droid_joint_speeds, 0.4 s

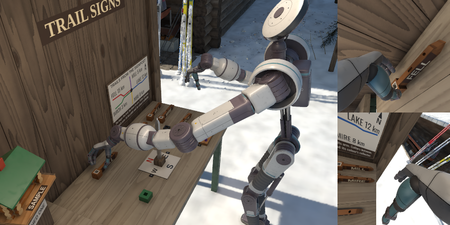R joints 30 38 -17 117 14 -97 52, 641 -341 234, 1 0 -100, 87 -50 1, 119, tips 21 -14 152, 30 130 154, 6 130 154. L joints 67 37 -68 51 26 -46 26, 893 514 70, 0 47 -88, -100 -1 -1, 62, tips 22 -16 153, 30 -99 155, 6 -99 155. Torso joints 552. Base. Camera -112 1559 1347, 38 -74 -56, -90 -43 -3

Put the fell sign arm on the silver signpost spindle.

[0.00, 0.00, 0.00, 0.00, 0.00, 0.00, 0.00, 0.00, 0.000, 0.000, 0.000, 0.000, 0.000, 0.000, 0.000, 0.000, 0.000, -0.01, -0.03, 0.00, -0.07, -0.01, 0.03, 0.00, 0.48, 0.000, 0.000, 0.000, 0.000, 0.000, 0.000, 0.000, 0.000, 0.000, 0.000, 0.000, 0.000, 0.000]
